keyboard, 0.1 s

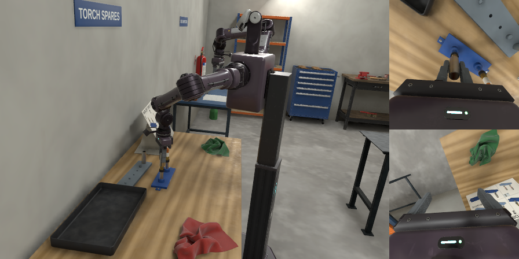R 178 329 2181, 0 100 0, -40 0 -92, 110. L -113 638 1431, 0 100 0, -37 0 93, 24. Base. Camera 775, 2 32 95, 100 -7 0

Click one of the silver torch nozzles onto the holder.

L> f2 x24
